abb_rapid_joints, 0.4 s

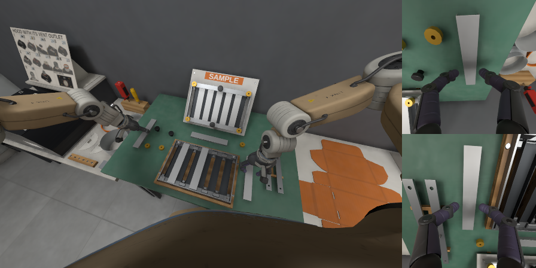R joints 92 36 -122 128 -63 -17 110, 261 -250 47, -1 1 -100, 39 92 0, 38, tips 0 -28 146, 0 27 146. L joints 87 27 -119 72 -38 -4 24, 550 235 48, 37 -17 -91, 42 91 0, 39, tips 0 28 146, 0 -27 146. Torso joints 599. Base. Camera 90 -10 598, 58 -8 -81, -14 -99 0
T_ROB_R: MoveAbsJ [91.9,35.5,-122.4,127.5,-62.9,-17.0,110.1], vmax, fine, tool0;
T_ROB_R: g_MoveTo 38.0;
T_ROB_R: Set_thumb [0.0,-27.6,146.2];
T_ROB_R: Set_index [0.0,27.0,146.1];
T_ROB_L: MoveAbsJ [87.4,27.0,-119.2,72.3,-37.7,-3.6,23.6], vmax, fine, tool0;
T_ROB_L: g_MoveTo 38.5;
T_ROB_L: Set_thumb [0.0,27.6,145.5];
T_ROB_L: Set_index [0.0,-27.5,146.4];
Set_torso [598.6];
Set_base [0.0,0.0,0.0];

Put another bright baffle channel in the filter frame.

T_ROB_R: MoveAbsJ [91.0,33.5,-122.5,131.6,-64.2,-20.3,116.0], vmax, fine, tool0;
T_ROB_R: g_MoveTo 38.2;
T_ROB_R: Set_thumb [0.0,-27.5,146.4];
T_ROB_R: Set_index [0.0,26.9,146.1];
T_ROB_L: MoveAbsJ [87.5,27.0,-119.1,72.4,-37.7,-3.6,23.6], vmax, fine, tool0;
T_ROB_L: g_MoveTo 38.2;
T_ROB_L: Set_thumb [0.0,26.9,145.5];
T_ROB_L: Set_index [0.0,-27.0,146.3];
Set_base [0.0,-0.1,0.0];
